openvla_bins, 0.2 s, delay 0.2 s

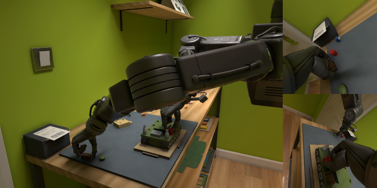R 107 134 739, 2 96 27, -95 10 -29, 5, tips 13 27 104, 13 50 105, 6 38 53, -8 36 47, -18 35 43. L -195 213 695, 2 96 26, 98 3 -20, 28, tips 13 -12 105, 13 -67 105, 5 -36 62, -8 -34 55, -18 -33 50. Base. Camera 411, -2 -96 -27

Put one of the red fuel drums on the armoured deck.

128 127 128 128 128 128 0 126 119 133 126 137 133 128 128 128 128 128 128 128 128 128 128 128 128 128 128 128 73 128 124 128 128 132 128 128 128 128 128 128 128 128 128 128 128 128 128
